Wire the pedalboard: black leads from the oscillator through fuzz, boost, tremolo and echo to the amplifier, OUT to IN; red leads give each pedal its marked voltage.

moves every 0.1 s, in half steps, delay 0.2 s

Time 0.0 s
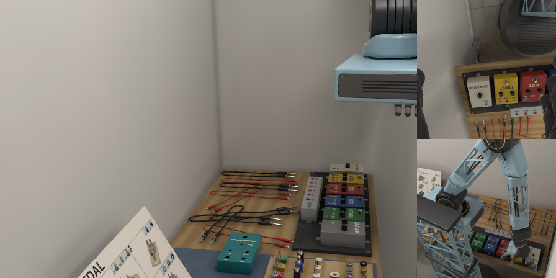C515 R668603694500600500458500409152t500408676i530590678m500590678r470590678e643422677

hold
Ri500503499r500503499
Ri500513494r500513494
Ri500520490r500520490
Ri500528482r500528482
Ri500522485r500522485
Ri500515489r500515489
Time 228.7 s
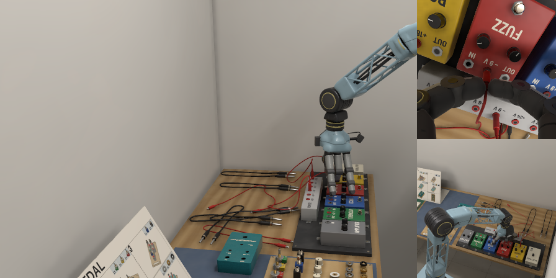C515 R598659670498600502508502400002t500487659i530608670m500512661r470602674e664526597

R502514499499500498500t500522484m500467475
R502518499497500497500
R502522499m500467474
R503520501497500499500
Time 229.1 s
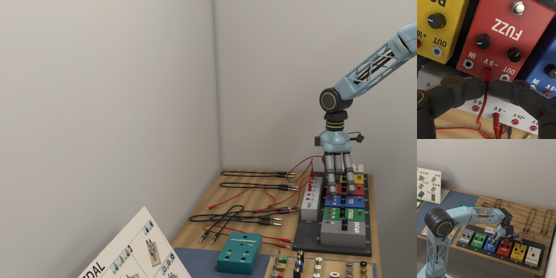C515 R598659670498600502508503400002t500487659i530608670m500512661r470602674e663527597

R504520498497500499500
R502518499
R499520498
hold
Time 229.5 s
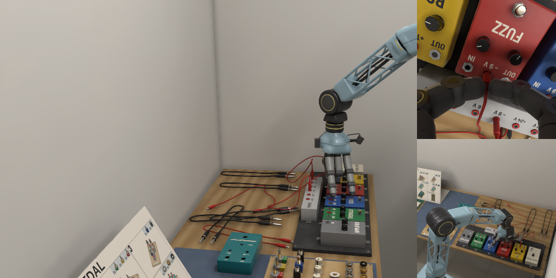C515 R598660671498600501508501400002t500487659i530608670m500512661r470602674e662527598

hold
R500512500m500467476r500507496
R500504500t500515489i500505496m500476483r500509494
R500502500t500503496i500512491m500492494r500517488
R500500500t500496499i500510492m500503499r500520484
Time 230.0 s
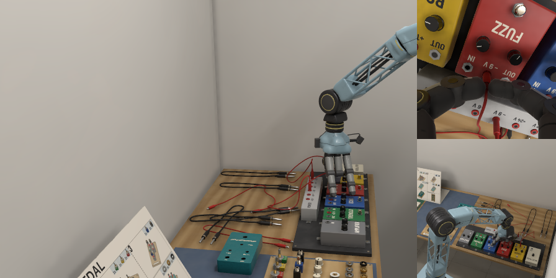C515 R598660671499600500508500400002t500487659i530608670m500512661r470603673e662527598

R500488500t500495499i500510492m500505499r500518486
R500470500t500494499i500508493
R500448500t500497499r500507494
R494436500t500499500m500501500
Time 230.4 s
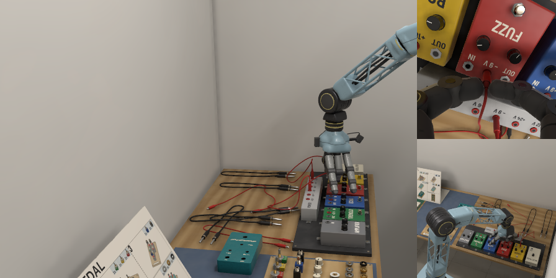C515 R598659671499600500509500400008t500484658i530619661m500514660r470620661e663527598

R468438500498498501500
R437452500496494502500
R413478499497490503500
R402498499498490505500
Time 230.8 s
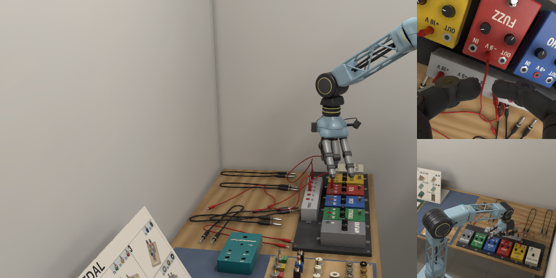C515 R594646671498600499510500400012t500481658i530624657m500516660r470625657e666526595

R398508499498490505500
R398508499498490505500
R398508499498490505500
R398508499498490505500
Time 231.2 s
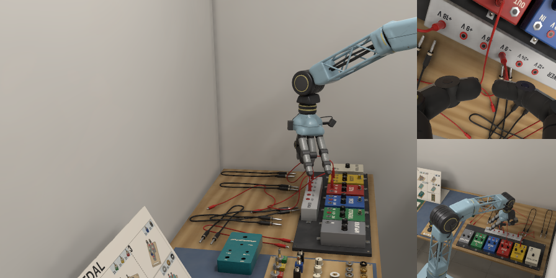C515 R572645670496600497517498402012t500482658i530624657m500516660r470625657e656530601

R398510499498490505500
R400508498496490506500e436540524
R400508498496490506500
R398508499498488505500
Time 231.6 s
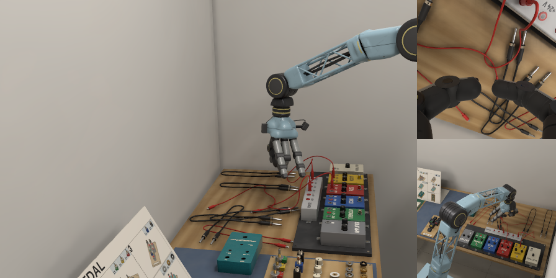C515 R550646670493600494525496403012t500482658i530624657m500516660r470625657e642537607

R398508499498488505500
R400508498496490506500
R400508498496490506500
R399508501498490505500
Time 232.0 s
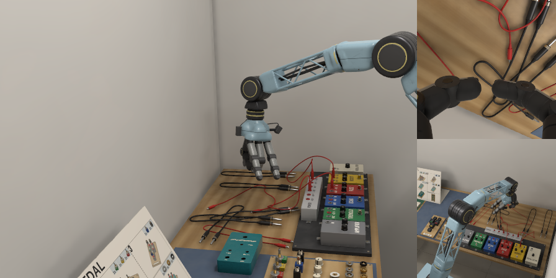C515 R527648670491599491533494406012t500482658i530624657m500516660r470625657e628548613

R398510499498490505500
R402516498496492506500t500502500m500498500
R420542501498494505500t500502499i500499500m500498499
R442570500500494504500t500503499i500495504m500495498r500497503
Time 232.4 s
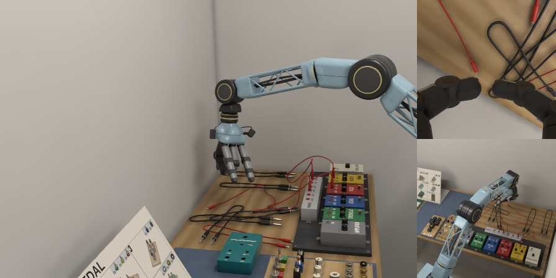C515 R505650670490599487540492409012t500482658i530624657m500516660r470625657e613564620

R470582500t500500499i500501500m500499500r500500499e472540505
R491578499499500503500t500501499i500500501m500498499r500499501e486520502
R502564499t500500501i500503498m500501502r500502498
R503546501t500501500i500501500m500499500r500501500
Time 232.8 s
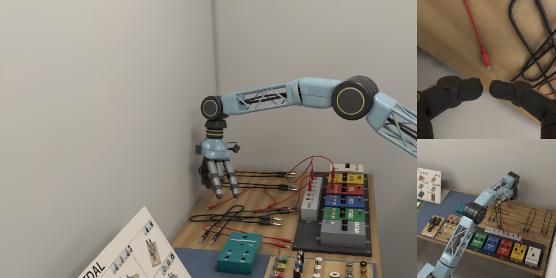C515 R495664670489598486543492410007t500483657i530623658m500513659r470623659e603579624

R503522501t500500501i500501499m500501501r500500499
Rr500501499
hold
hold
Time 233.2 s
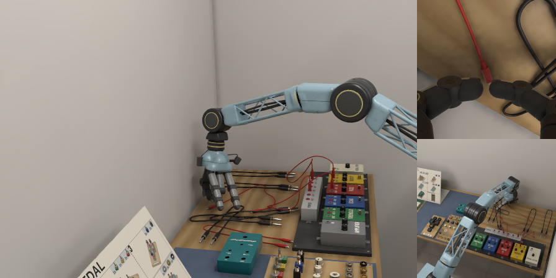C515 R495673670488598485543492410006t500484657i530624657m500513660r470623658e602581625

R499500498
R500504500t500501500
R502510499
R503512501503500501500
R503510501
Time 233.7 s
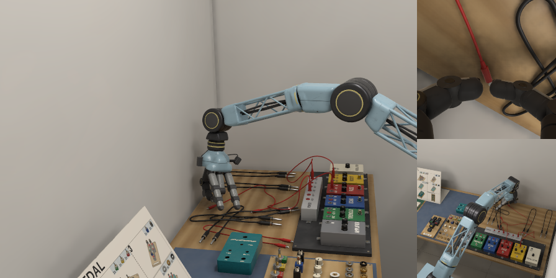C515 R495673669488598485543492410007t500484658i530625657m500514660r470625657e602581625

R503508501
R503512501
R502512499
R500510500
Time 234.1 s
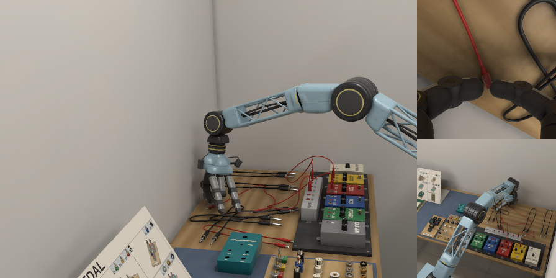C515 R495675670487598487543493410006t500484658i530625657m500514660r470625657e602580624

R500510500
R500512500
R500512500m500499500
R500514500
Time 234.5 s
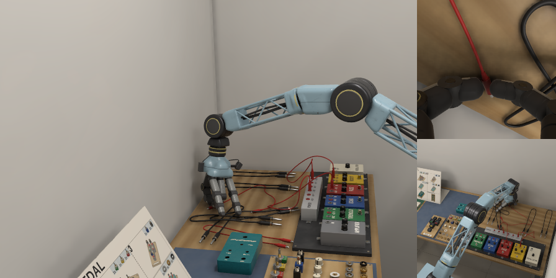C515 R495678670487598487543493410007t500484658i530625657m500514660r470625657e602581625

R500500500
hold
hold
hold
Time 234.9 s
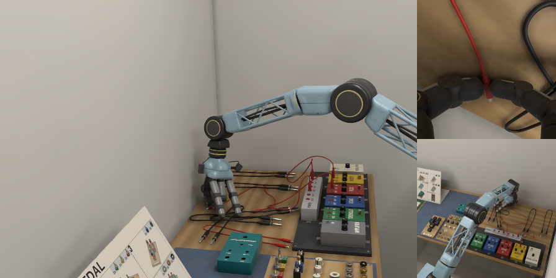C515 R495679670487598487543493410006t500484657i530625657m500514660r470625657e602581625

hold
Rt500500501
hold
R500500500t500503499i500497503m500495498r500497502
R500498500i500494505r500495504
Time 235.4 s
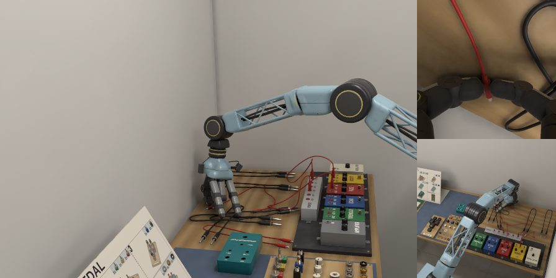C515 R495679670487598487543493410006t500484658i530625657m500514660r470625657e602581625

Rr500494505
Rm500496498r500494505
Rt500503499i500494505m500496498r500494505
Rt500503498i500492506m500495497r500493505
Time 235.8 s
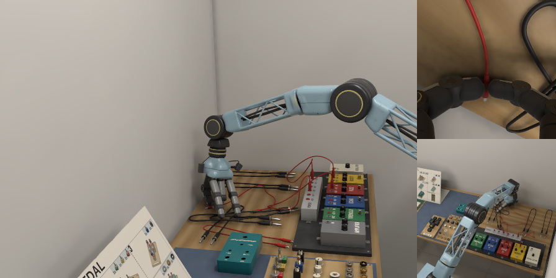C515 R495678670488598487543493410003t500485658i530621660m500512659r470620661e602581625

R500496500t500504498m500494497r500493505
R503490501m500493497r500494504
R510480504t500505497i500492506m500492496r500494504
R516470508t500506497i500492505m500491496r500494504
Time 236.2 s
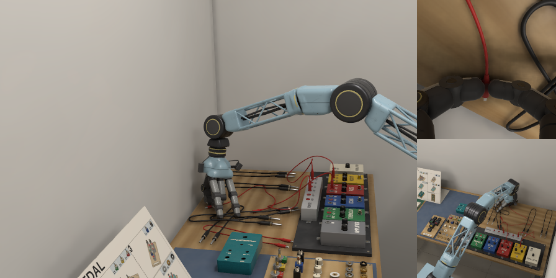C515 R496678670488598486543493410003t500486658i530617663m500512659r470612667e602581625

R516474506i500492505m500491495r500494503
Rt500507496i500494504m500490494r500495503
R501500502t500508496i500493504m500489494r500495503
Ri500493504m500488493r500495503
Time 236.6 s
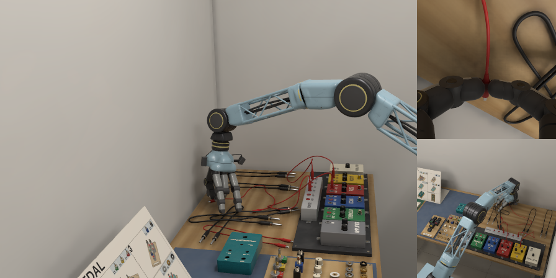C515 R498673671487598487543493410003t500486658i530607670m500512660r470605671e604577625

hold
Rt500509495i500494503m500487493r500496502
Rr500496502
R509500505500498500500
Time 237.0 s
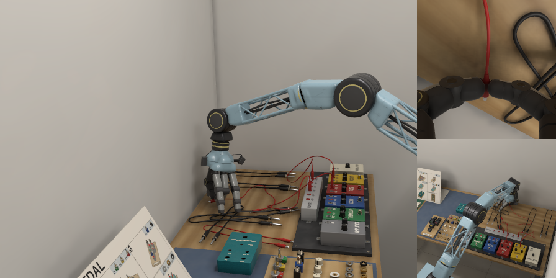C515 R498673671487598487543493410003t500486658i530601673m500512660r470600674e604577625

R526500515501496497500i500496501r500497501
R542498524501494493500
R551500529503490492500
R554502530503490492500
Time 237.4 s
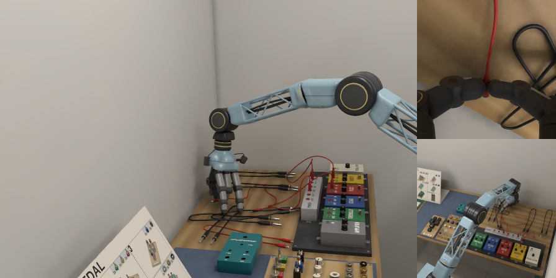C515 R502673673489599487545493411002t500486658i530596676m500512660r470596676e606576626

R554502532502490490500
R554504532502490490500
R551508529503492492500
R542516522504494494500
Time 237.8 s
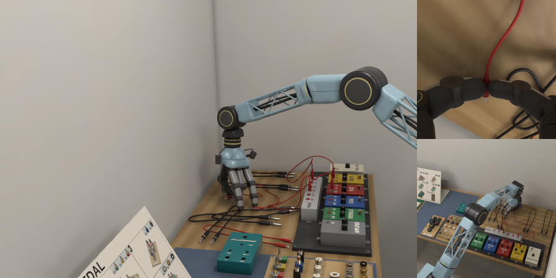C515 R514674680496599488551492414002t500486658i530594676m500512660r470595676e609573628

R520526511
R505526502t500505497m500492496
Rt500501500m500499500
R500510500t500499500m500501500
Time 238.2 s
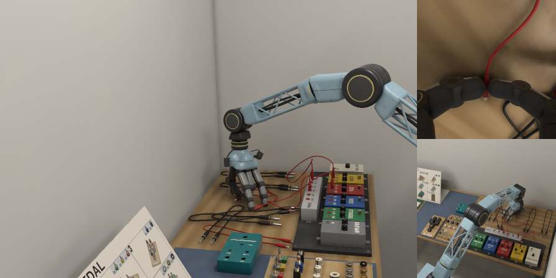C515 R521677684500599490554491416002t500486658i530595675m500512660r470596675e612572629

hold
Rt500498500m500502500
Rt500498500m500502500
Rt500498500i500503499r500503499
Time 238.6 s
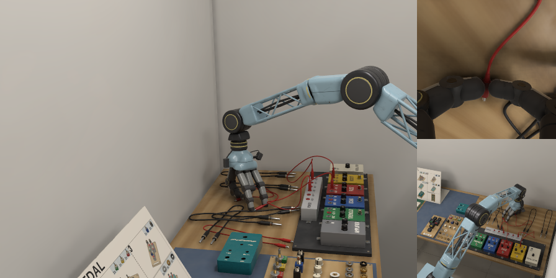C515 R521678684501599488553490416004t500485659i530596675m500513660r470597675e611573630

Ri500504499
R499498498r500503498
R499486498i500503499r500502499
R501472497503508501500r500501499
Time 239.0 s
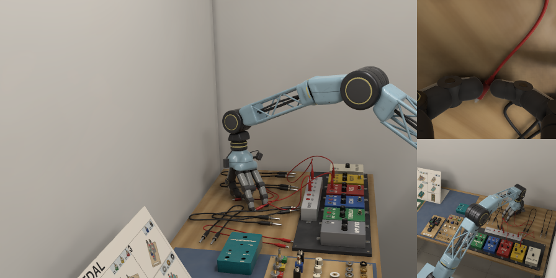C515 R521678684501599488553490416008t500484659i530599674m500514660r470599674e611574630

R506464498504526498500i500508495r500508496e503478475
R509462496503546497500i500516490r500515491e502474469
R511460495502566495500i500519488r500516490e503474471
R511466500500580496500i500516489r500515489e501478471
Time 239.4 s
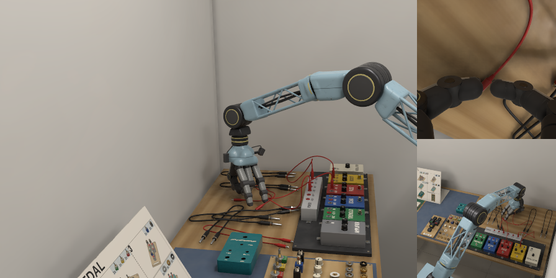C515 R522672683500600490542491409008t500484658i530603672m500514660r470604672e612570627

R506478500499584498500i500510492r500511492e499484472
R504486498499582498500i500506495r500508494
R504492500499582498500i500504497
R503494501500582500500
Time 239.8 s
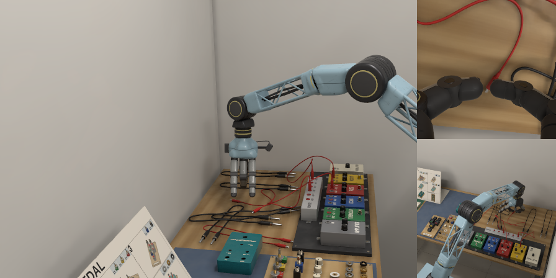C515 R524666683498600491483491402008t500484658i530621660m500514660r470622660e612565621

R504496500500582500500r500500499
R503496501500584500500
R503500501499584503500r500503497e490492465
R502500499501582502500r500503497
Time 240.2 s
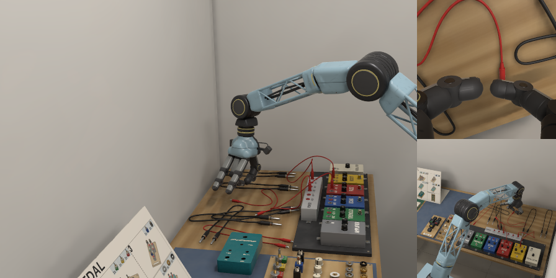C515 R524665683494600494428491431008t500484658i530625657m500514660r470622659e612563616

R501500497500582500500r500503497
R500502500500582500500r500503497
R501504502500582500500r500503497
R498506501501584502500r500503497
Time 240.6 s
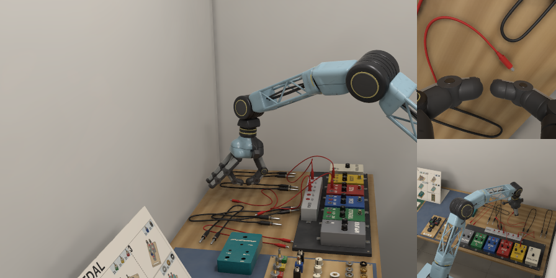C515 R524665684491600499401491487008t500484658i530625657m500514660r470620661e609562608

R496510502501584502500e474514463
R494516500498578501500t500501499m500498499r500506495e469522467
R492524501500572500500t500504498i500498501m500495497r500505496
R490528502500562500500t500501499i500500499m500498499r500506494
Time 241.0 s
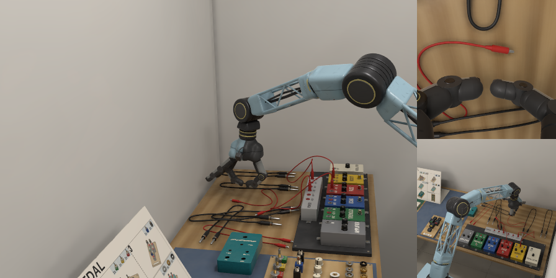C515 R524667684492600504413491549008t500484658i530625657m500514660r470618663e605563601

R490526502501546502500t500504498i500499501m500495498r500501499
R492518501501530502500t500500501i500502498m500501502r500503497
Rr500503497
R500502500t500499501r500505496
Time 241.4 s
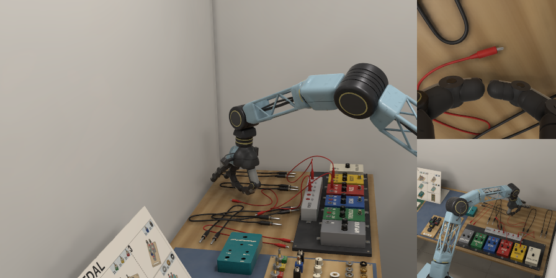C515 R522672685494600507441491580001t500486657i530624657m500510658r470620661e599569597

hold
Ri500503497m500501500
R500486500500500500500i500503497
R500456500500502500500i500503497
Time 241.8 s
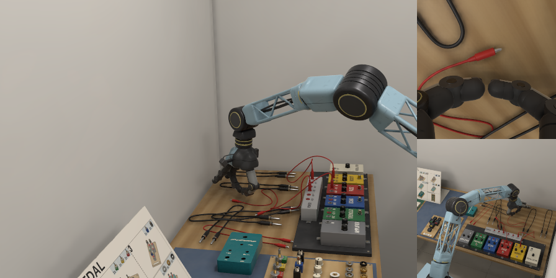C515 R522673685494600507443491582003t500486658i530620662m500512660r470624658e598570596

R499442498500514500500i500506495
R497456493500534500500
R494480490500546500500e484514476
R494494490499552498500
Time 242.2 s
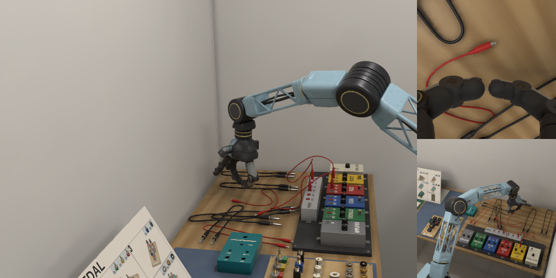C515 R522664684495600508450491586004t500486658i530620661m500513660r470625657e599568596

R494502492500552500500
R494506492500552500500
R495506489500552500500
R493510488500552500500
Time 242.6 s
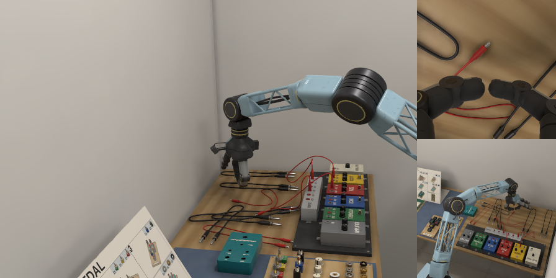C515 R521663682499600509487491599004t500486658i530625657m500513660r470625657e596571591

R494514492500552500500
R494514492498552501500
R494518492498550501500e480528489
R496522491500544500500
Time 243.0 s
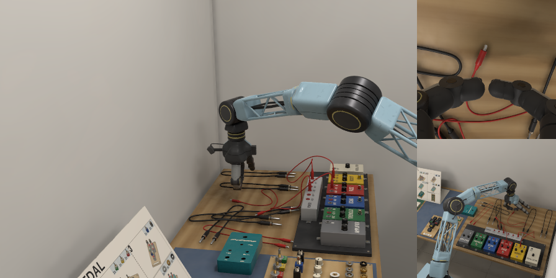C515 R519665680503600508527491596004t500486658i530625657m500513660r470625657e592576588

R497530493500534500500
R499534498500518500500
R500532500500506500500
hold
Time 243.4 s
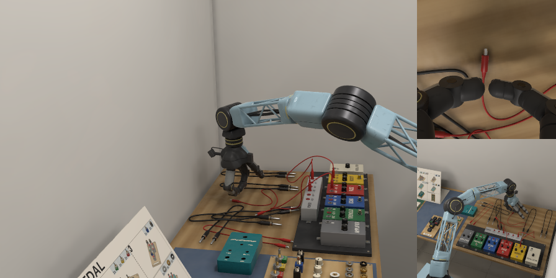C515 R519671679505600507554491584004t500486658i530625657m500513660r470625657e588582586

hold
R500498500
hold
R500502500
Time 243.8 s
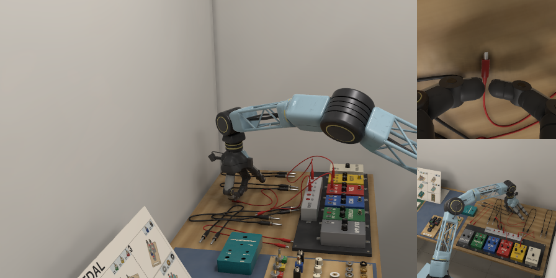C515 R519674679505600507555491583004t500486658i530625657m500513660r470625657e587583586

R503506501
R503510501
R501510502501500502500
R500510500
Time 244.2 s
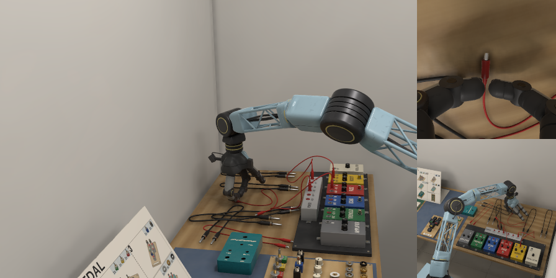C515 R519675679505600507555491583004t500486658i530625657m500513660r470625657e587584586

R500510500
R500512500
R500512500
R502512499
